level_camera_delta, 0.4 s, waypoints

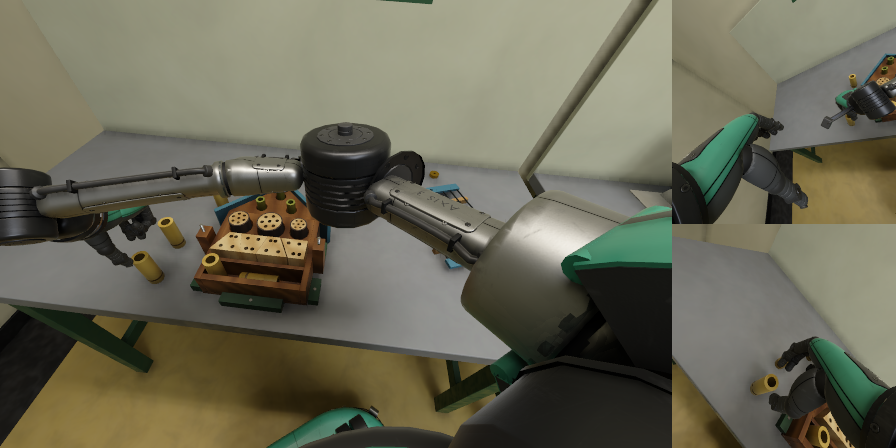R -346 395 289, -1 100 0, -23 0 97, 43, tips 15 18 124, 23 76 125, 7 76 125, -10 40 66, -22 39 60. L -464 108 90, 0 100 0, 32 0 -95, 96, tips 15 12 123, 21 -106 124, 4 -106 125, -13 -107 122, -28 -104 102. Base. Head -28 43. Camera 504, 3 74 67, 100 -4 0

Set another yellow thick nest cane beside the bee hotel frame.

R498519500499499500492t500503500i500496500m500496500r500500501l501500500 L500500500 B500500500
